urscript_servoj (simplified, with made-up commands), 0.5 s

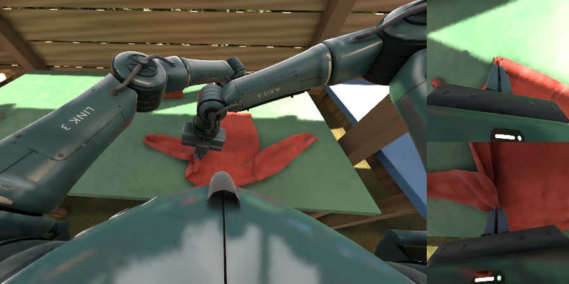R joints 105 9 -112 107 -82 55 -85, 355 64 45, 0 22 -98, -1 -98 -22, 4. L joints 92 -11 -119 38 -87 87 -130, 598 46 29, 13 41 -90, 4 -91 -40, 3. Torso joints 313. Base. Head 3 52. Camera 105 4 434, 62 3 -78, 5 -100 0
right: servoj([1.8328, 0.1587, -1.9539, 1.8702, -1.4295, 0.9596, -1.4904])
right: rq_move(247)
left: servoj([1.6123, -0.1861, -2.0727, 0.6710, -1.5256, 1.5106, -2.2750])
left: rq_move(248)
set_torso([0.313])
set_base([0.000, 0.000, 0.0000])
set_head([0.0504, 0.9007])

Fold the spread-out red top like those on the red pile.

right: servoj([1.8222, 0.2306, -1.9969, 1.9339, -1.4872, 0.8774, -1.4889])
right: rq_move(251)
left: servoj([1.5443, -0.3209, -2.1247, 0.4597, -1.5579, 1.5715, -2.3330])
left: rq_move(255)
set_base([0.000, 0.000, -0.0001])
